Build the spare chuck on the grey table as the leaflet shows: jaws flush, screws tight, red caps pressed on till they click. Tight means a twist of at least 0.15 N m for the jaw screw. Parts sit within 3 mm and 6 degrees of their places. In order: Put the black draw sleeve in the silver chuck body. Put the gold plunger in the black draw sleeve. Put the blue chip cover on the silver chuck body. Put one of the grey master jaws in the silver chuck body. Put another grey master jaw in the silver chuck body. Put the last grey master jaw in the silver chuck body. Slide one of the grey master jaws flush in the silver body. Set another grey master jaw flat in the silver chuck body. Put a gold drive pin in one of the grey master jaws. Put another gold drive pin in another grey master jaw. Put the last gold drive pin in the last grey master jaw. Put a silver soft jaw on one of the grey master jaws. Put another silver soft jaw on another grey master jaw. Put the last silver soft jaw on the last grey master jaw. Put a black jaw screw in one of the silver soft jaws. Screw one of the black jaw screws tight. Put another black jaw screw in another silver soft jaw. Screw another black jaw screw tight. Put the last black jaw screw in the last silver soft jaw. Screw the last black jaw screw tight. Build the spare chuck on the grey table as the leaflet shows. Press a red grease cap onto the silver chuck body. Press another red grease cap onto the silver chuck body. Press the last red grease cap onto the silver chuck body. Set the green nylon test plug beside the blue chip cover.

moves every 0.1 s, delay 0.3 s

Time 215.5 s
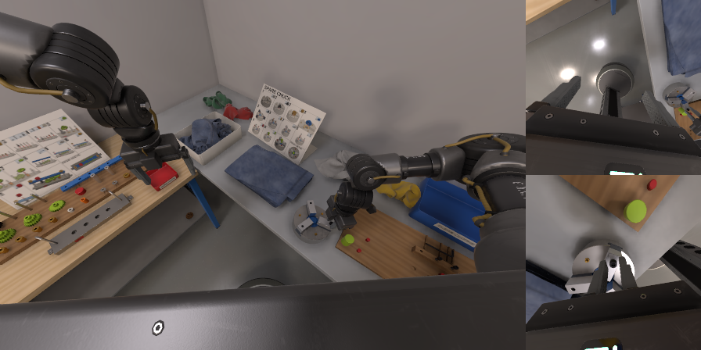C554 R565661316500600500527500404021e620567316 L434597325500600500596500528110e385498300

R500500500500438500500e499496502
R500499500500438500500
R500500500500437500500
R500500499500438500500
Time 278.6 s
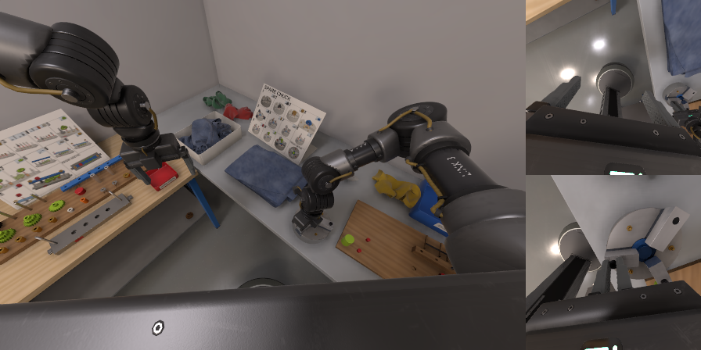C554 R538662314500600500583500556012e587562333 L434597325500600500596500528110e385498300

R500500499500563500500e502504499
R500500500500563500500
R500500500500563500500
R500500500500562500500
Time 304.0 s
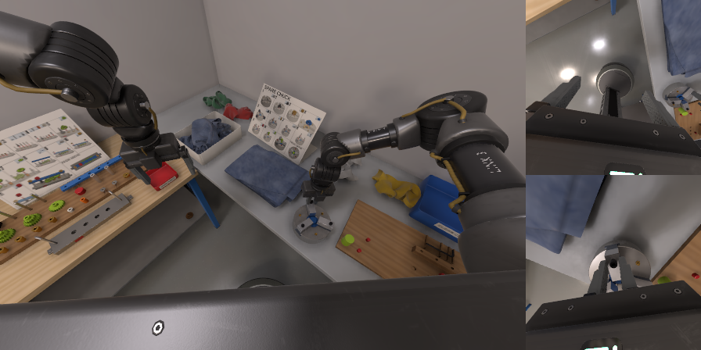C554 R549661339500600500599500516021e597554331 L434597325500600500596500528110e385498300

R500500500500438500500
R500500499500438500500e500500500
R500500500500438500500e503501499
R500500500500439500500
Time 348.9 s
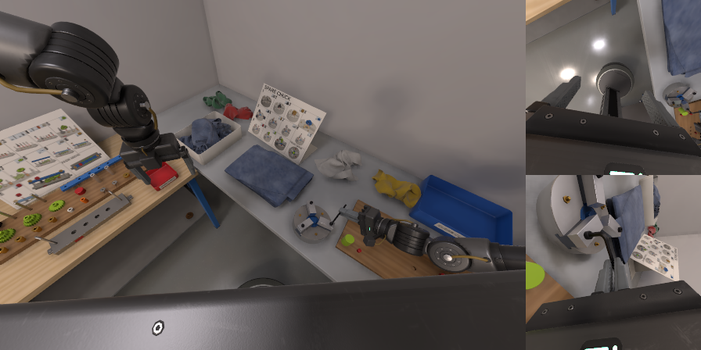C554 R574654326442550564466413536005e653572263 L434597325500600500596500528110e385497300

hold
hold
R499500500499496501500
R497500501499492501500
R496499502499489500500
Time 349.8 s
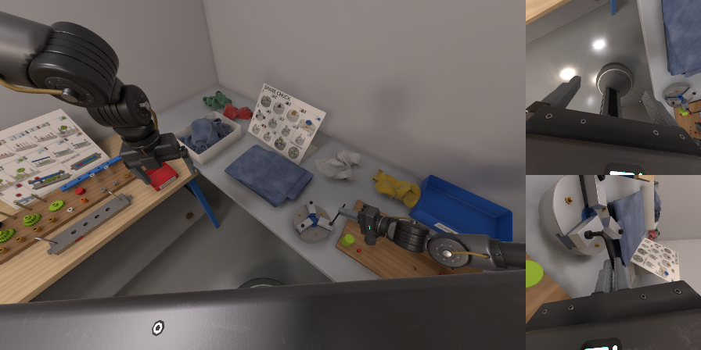C554 R573654327437550559463414534005e652572264 L434597325500600500596500528110e385497300

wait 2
R500496500
R500493500
R500491499
R499491499
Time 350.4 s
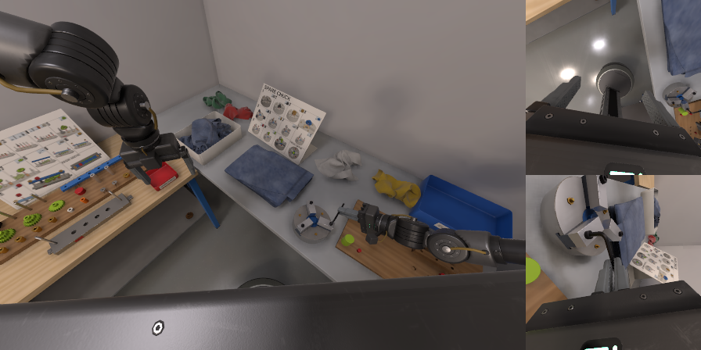C554 R573654327435550557462413533005e652571264 L434597325500600500596500528110e385497300

R496492501
R493493504500499500500
R486495506
R479496507500498500500
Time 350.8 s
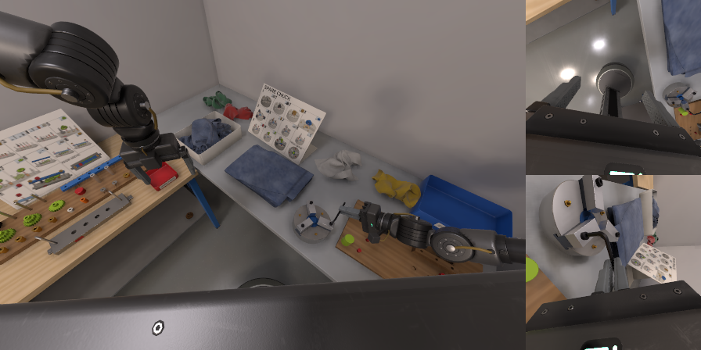C554 R573650327434550557462413533005e653569264 L434597325500600500596500528110e385497300

R471498506500498500500
R465499504500498500500
R462500499500498500500
R463501494500497500500
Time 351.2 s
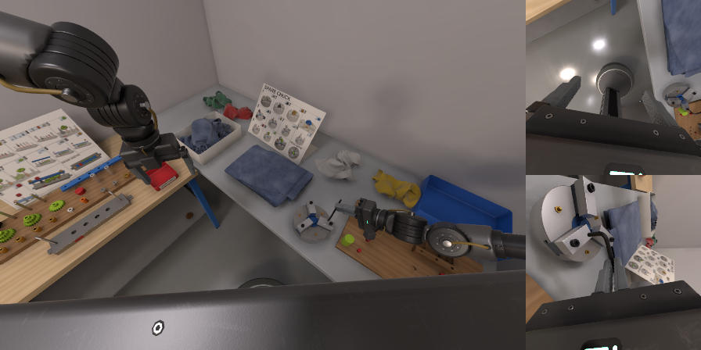C554 R568649329433550556462413532005e652570266 L434597325500600500596500528110e385497300

R468501491e489515514
R475501490500498500500
R483501492
R490501494
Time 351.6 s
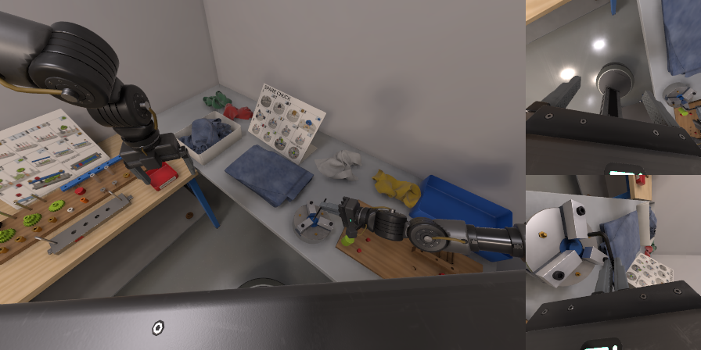C554 R553649329432550553461413531005e648578272 L434597325500600500596500528110e385497300

hold
hold
hold
hold
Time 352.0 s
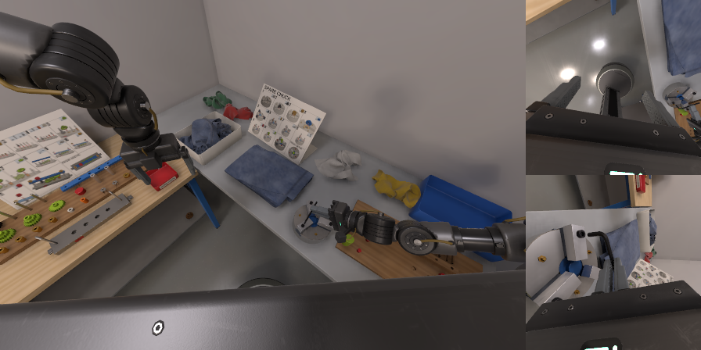C554 R545649326431550552460413530005e645582275 L434597325500600500596500528110e385498300

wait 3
R500502499500501499500
R500504499500503498500
R500505499500503497500
R500505500
R500506500
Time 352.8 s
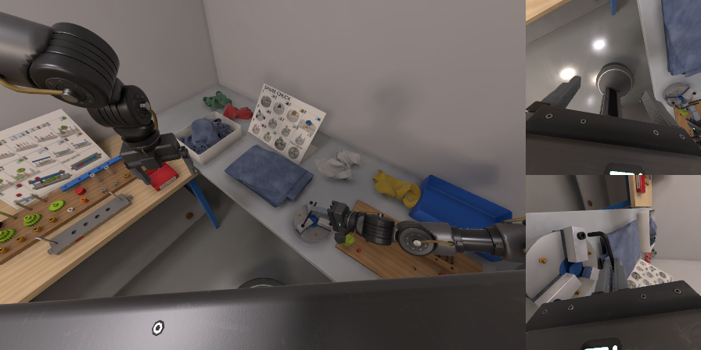C554 R545650326432551553459414530005e645583275 L434597325500600500596500528110e385498300

R500505500
R500503500
hold
R500501500
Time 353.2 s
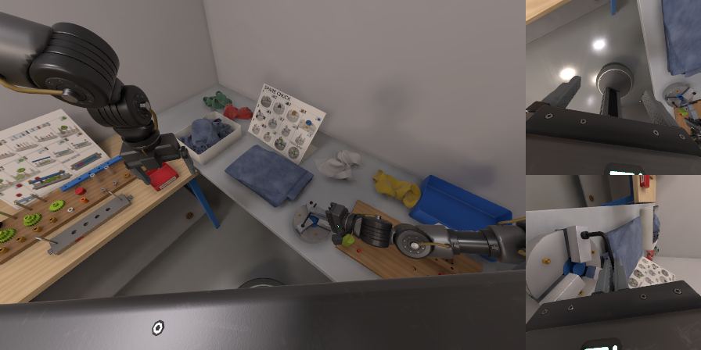C554 R545652326434552554458415531005e644584275 L434597325500600500596500528110e385498300

R500501500
R500502500
R500502500
R500503499
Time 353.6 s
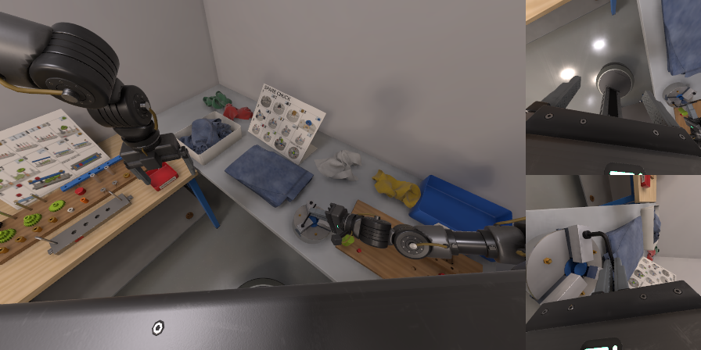C554 R545653326434552554458415531005e644585275 L434597325500600500596500528110e385498300

hold
hold
R500500500
hold
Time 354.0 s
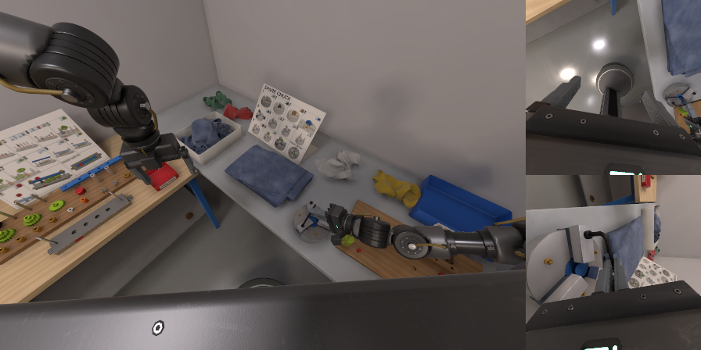C554 R545654326434552554458415531005e644585275 L434597325500600500596500528110e385498300

hold
R501499499500504500500
R503499498500508500500
R504500497500510500500
R504500496500510500500
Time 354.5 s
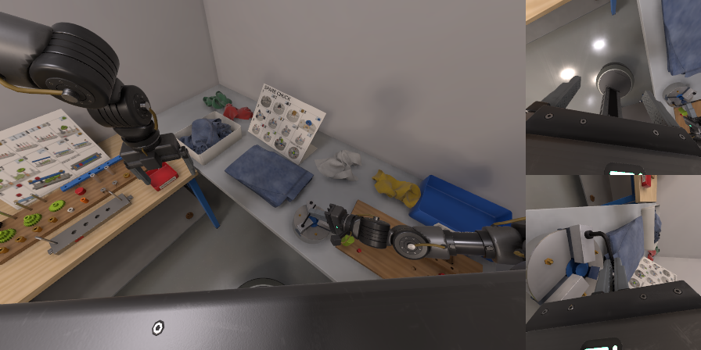C554 R545654326435552555459415532005e644586275 L434597325500600500596500528110e385498300

R503500496500509500500
R503500496500508500500
R502500497500506500500
hold
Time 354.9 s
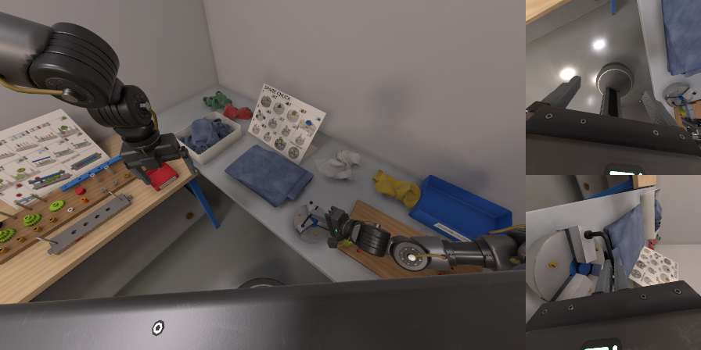C554 R546654325442552563463415537005e643589272 L434597325500600500596500528110e385498300

R501501498
hold
hold
R499500500499496500500
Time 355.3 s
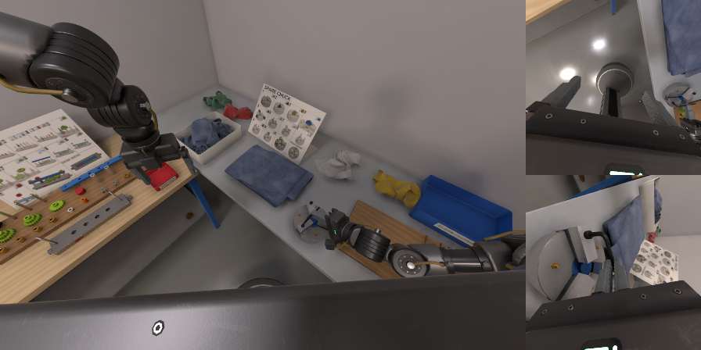C554 R547654324447552567466414539005e642592270 L434597325500600500596500528110e385498300

R497500502499491500500
R497500502499489500500
R497500502500490500500
R498500501500493500500
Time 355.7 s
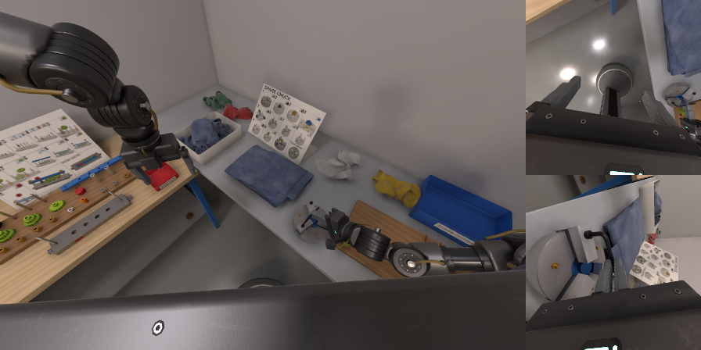C554 R547654324444552565464414538005e642592271 L434597325500600500596500528110e385498300

hold
hold
hold
hold
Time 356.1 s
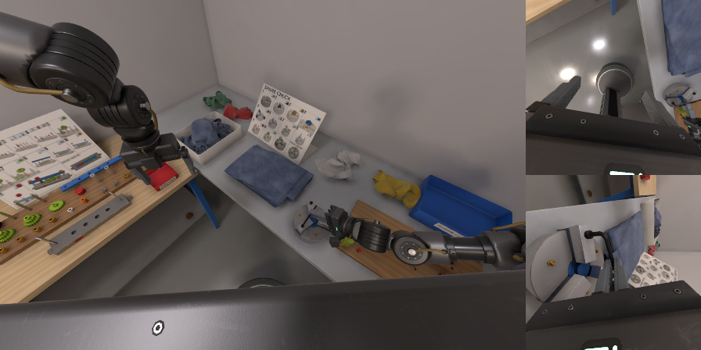C554 R545654325437552558460414533005e644587273 L434597325500600500596500528110e385498300

R500497500
R500494500
R500491500
R500490500
R501491503
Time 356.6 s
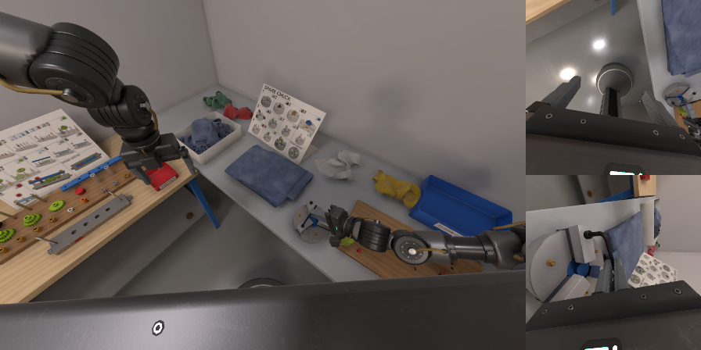C554 R545653325437552558460415533005e644587273 L434597325500600500596500528110e385498300

R503493506500499500500
R505495512500498500500
R508497519500497500500
R511498527500496500500e501486512
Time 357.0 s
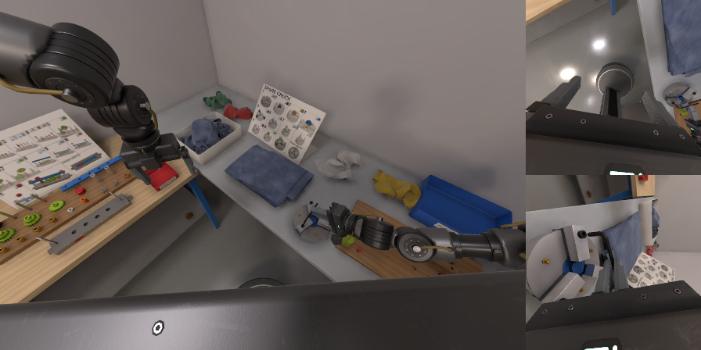C554 R546649326437552557460415533005e645584274 L434597325500600500596500528110e385498300

R513499532500496500500
R514500534500495500500
R514501533499495500500
R513501529500496500500
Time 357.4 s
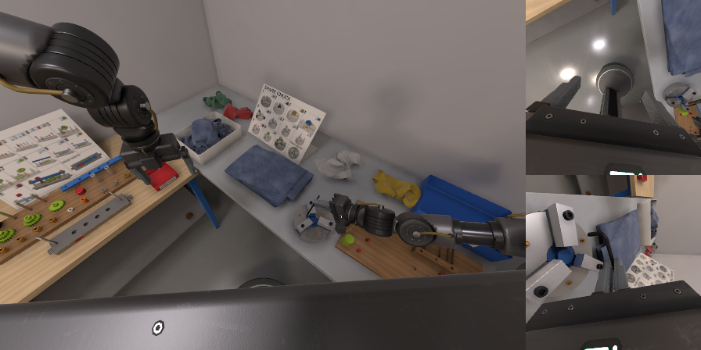C554 R549649335434552555459414531005e646580276 L434597325500600500596500528110e385498300

R510501523500497500500
R506501515
R504501510500499499500
hold
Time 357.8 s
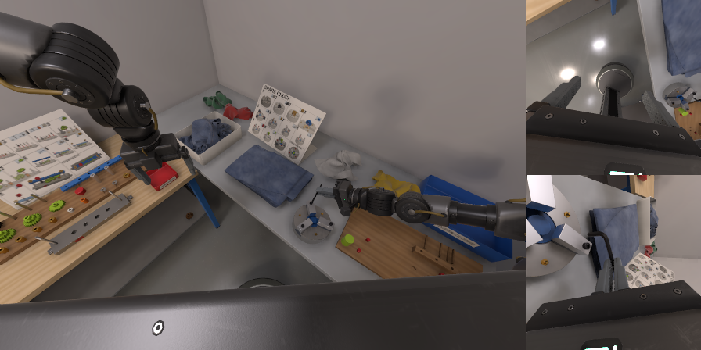C554 R555649348430552550457414529005e644577282 L434597325500600500596500528110e385498300

hold
hold
hold
hold
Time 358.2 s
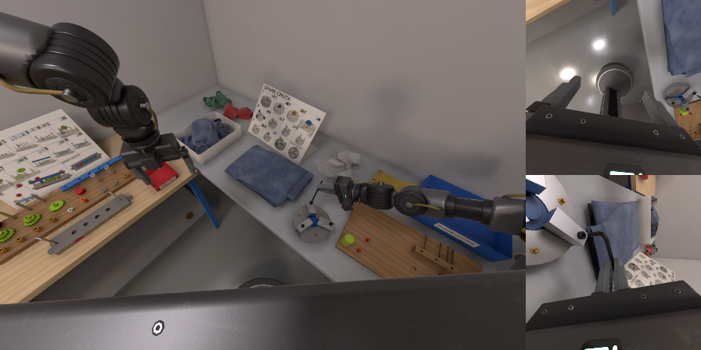C554 R556649351430552549456415528005e644577283 L434597325500600500596500528110e385498300

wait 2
R500501500
R500503500
R500505500500501500500
R500506499
R500506500
R500505500
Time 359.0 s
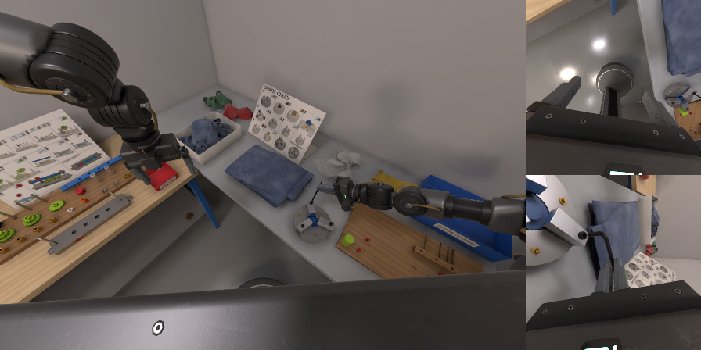C554 R556650351430552549456415528005e644577283 L434597325500600500596500528110e385498300

R500503500
hold
R500501500
hold
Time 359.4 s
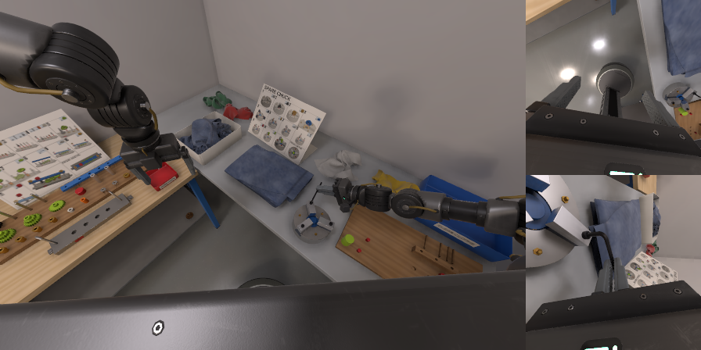C554 R556653351431552550456415529005e643579283 L434597325500600500596500528110e385498300

R500502500
R500502500
R500503499
hold
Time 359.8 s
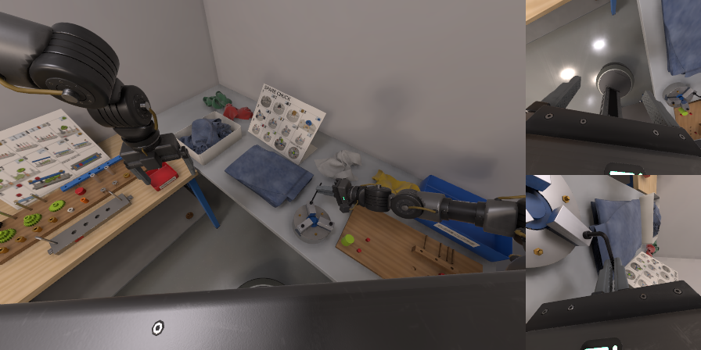C554 R556653351431552550456415529005e643579283 L434597325500600500596500528110e385498300

hold
hold
R502500499500504500500
R503500498500508500500
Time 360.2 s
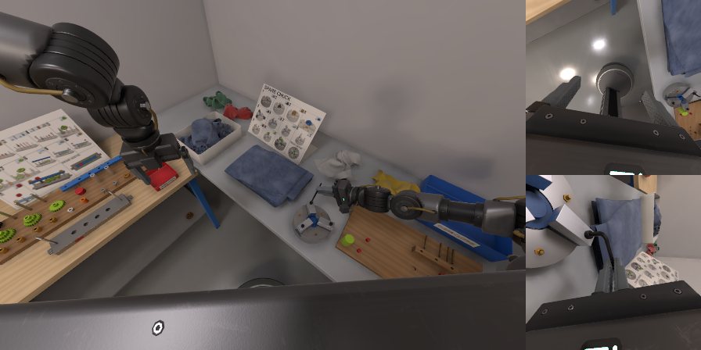C554 R556654351431552550456415529005e643580283 L434597325500600500596500528110e385498300

R504500497500510500500
R504499497500509500500
R504500497500509500500e501501497
R504500497499509500500
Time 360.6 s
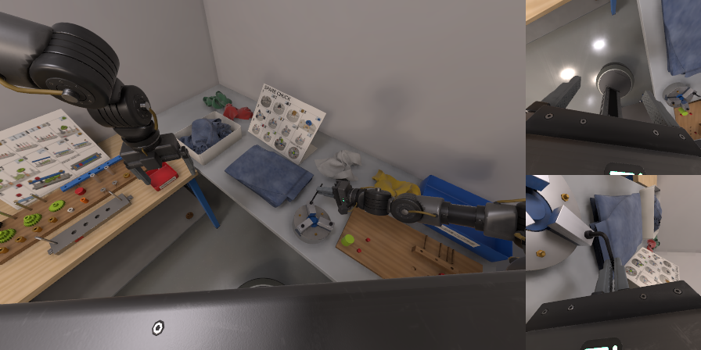C554 R557654351436552556459415532005e643581281 L434597325500600500596500528110e385498300

R503500497499507500500
hold
hold
hold
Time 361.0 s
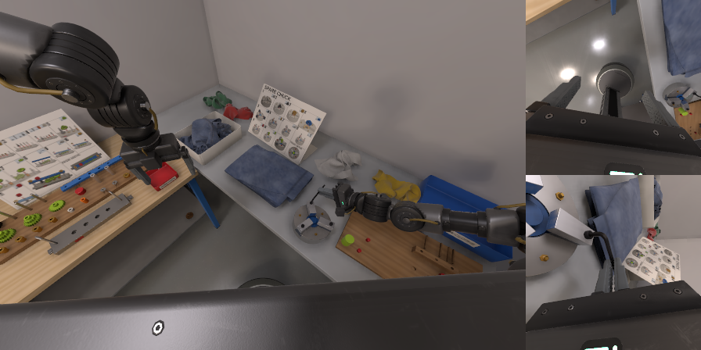C554 R558654350442552562462415536005e644581280 L434597325500600500596500528110e385498300

hold
R499500500500496500500
R497500501500491500500
R496499502500488500500
R496499502499489500500
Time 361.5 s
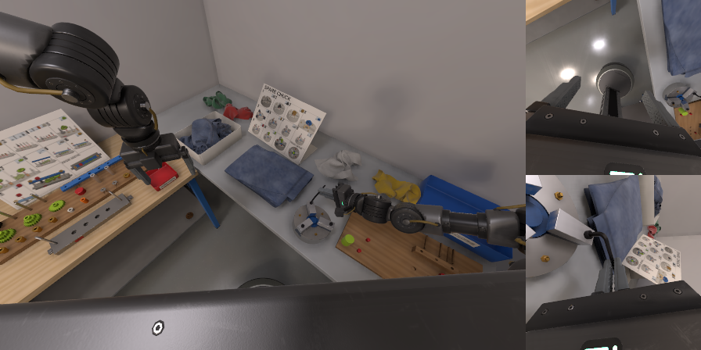C554 R559654350443552563463415537005e644582280 L434597325500600500596500528110e385498300

R498500501499493500500
R499500500
hold
hold
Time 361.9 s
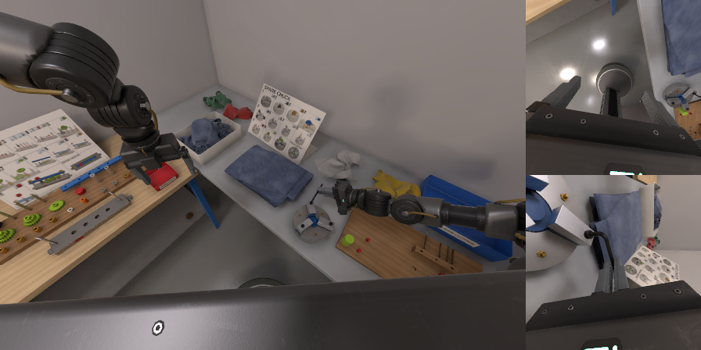C554 R557654351434552554458415531005e643580282 L434597325500600500596500528110e385498300

hold
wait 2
R500499500
R500499501
hold
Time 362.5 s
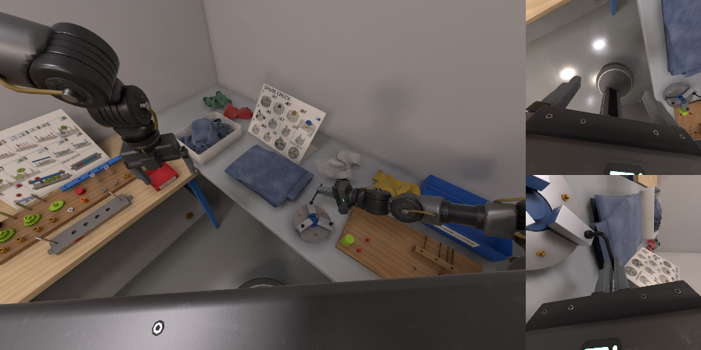C554 R557654351433552553458415531005e643580282 L434597325500600500596500528110e385498300

hold
R500500501
hold
R500500501
hold
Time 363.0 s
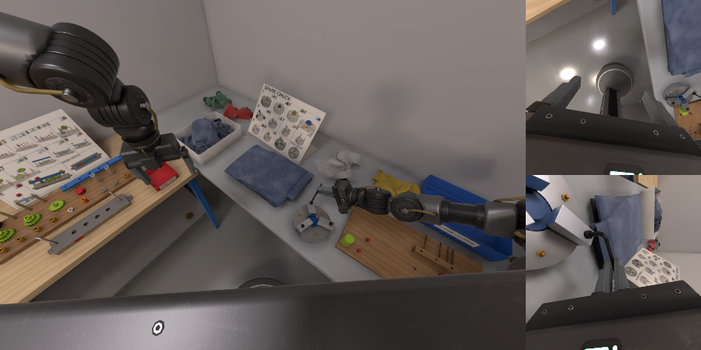C554 R557654351433553553457415531005e643580283 L434597325500600500596500528110e385498300

hold
R500497501
R500494501
R500491500
R501491499
R503493498500499499500
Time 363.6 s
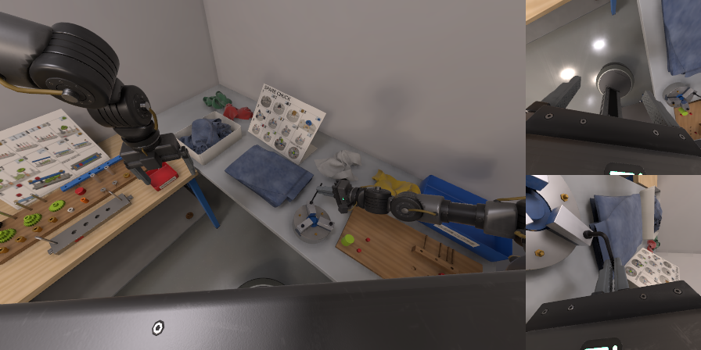C554 R557653351433553553457415531005e643579283 L434597325500600500596500528110e385498300

R507495497499497498500
R515498494497494496500
R523501491495491493500
R532505487494487490500
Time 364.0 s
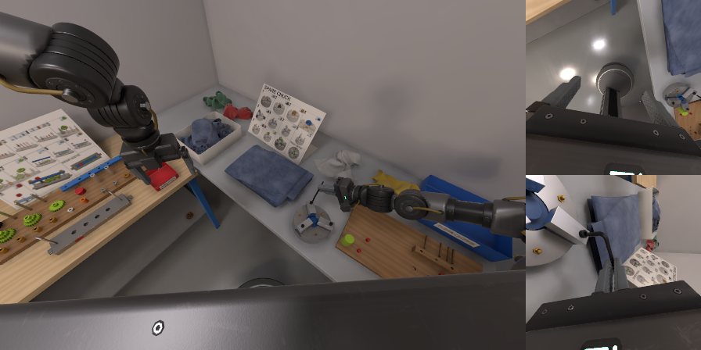C554 R558650351433553552456415531005e644577282 L434597325500600500596500528110e385498300

R539506483493484487500
R546508480493482485500
R550509478493480483500e505477500
R553511477493480482500
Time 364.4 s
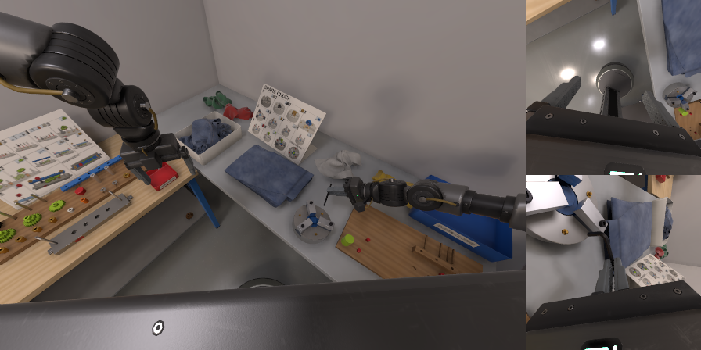C554 R570651346434566536440425528005e648569280 L434597325500600500596500528110e385498300

R552511477495480481500
R553512476496480480500
R553512476498479480500
R553512476499479481500
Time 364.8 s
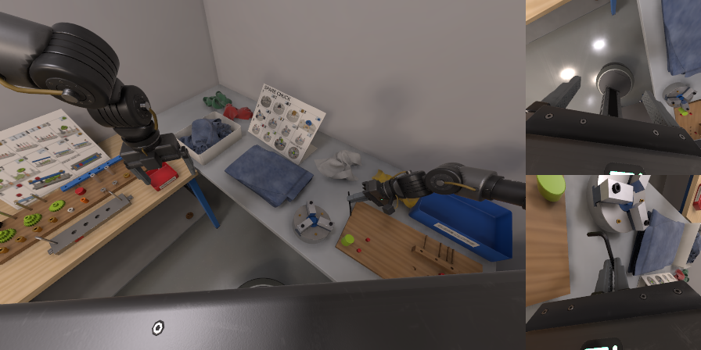C554 R589655338443581516421441516005e649563280 L434597325500600500596500528110e385498300

R553513475501480481500
R553513476503480480500
R553513475504479480500
R553512475505479481500
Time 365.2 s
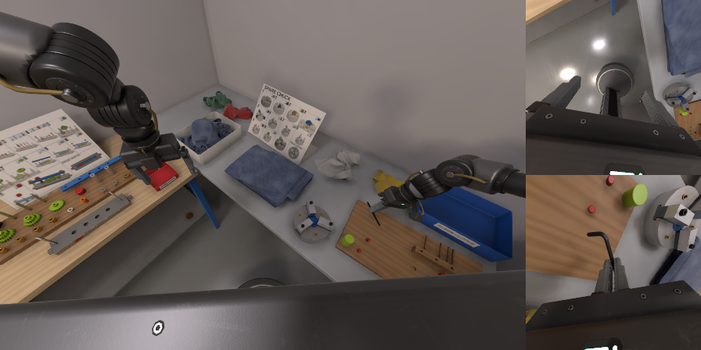C554 R611660328465593501407465491005e650559279 L434597325500600500596500528110e385498300

R551512475506480482500
R551512475508480482500
R551511475510480483500
R549511476511480484500
